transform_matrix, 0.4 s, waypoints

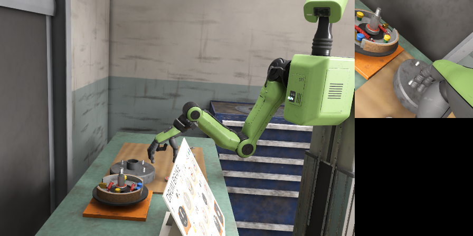R 539 -215 920, -1 -1 -100, 98 -21 -1, 71, tips 15 4 125, 24 90 126, 7 90 126, -10 40 66. Base. Camera 893 993 1380, -31 -93 -22, -95 30 6
matrix: 0.210 0.978 -0.013 0.539 0.978 -0.210 -0.006 -0.215 -0.008 -0.011 -1.000 0.920; gripper: 0.071; thumb: 0.015 0.004 0.125; index: 0.024 0.090 0.126; middle: 0.007 0.090 0.126; ring: -0.010 0.040 0.066
base: 0.000 0.000 0.000

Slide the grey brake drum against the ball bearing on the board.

matrix: 0.370 0.926 -0.078 0.643 0.929 -0.369 0.032 -0.271 0.001 -0.085 -0.996 0.934; gripper: 0.074; thumb: 0.015 0.002 0.125; index: 0.024 0.091 0.125; middle: 0.007 0.092 0.126; ring: -0.010 0.040 0.065
